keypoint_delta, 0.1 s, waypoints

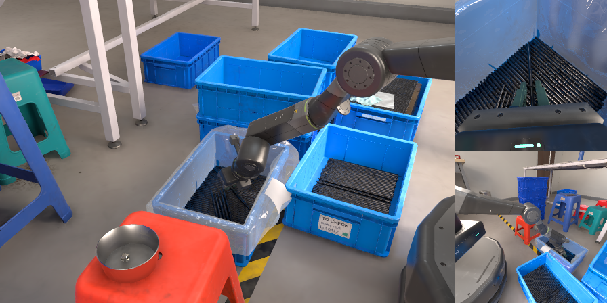R 7 772 1011, -25 81 53, 89 -2 46, 18. Camera 815, 0 54 84, 100 0 0

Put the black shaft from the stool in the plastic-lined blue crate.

R500488500500500500500500500
